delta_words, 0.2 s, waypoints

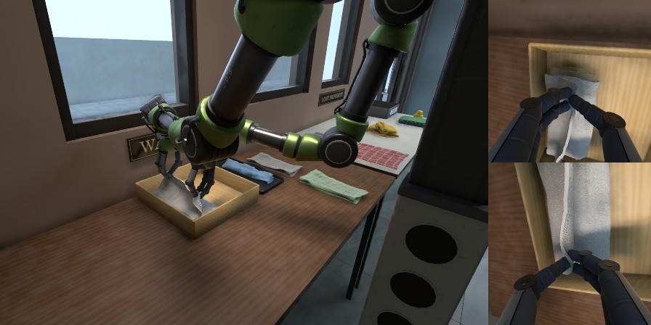R -133 447 752, -20 97 -16, 64 26 72, 0, tips 0 -7 144, 12 5 146, -12 9 146. L -255 439 868, -16 98 -8, 66 17 74, 0, tips 0 7 144, 12 -5 147, -12 -5 146. Base. Camera 546, 2 41 91, 100 -4 0

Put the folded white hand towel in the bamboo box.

R right 10 down 14 away 10 tipnear 1 tipleft 1t500526483i500478488m500477488 L right 9 down 15 away 11 tipnear 2 tipleft 2t500474484i500523487m500523487 B500500500
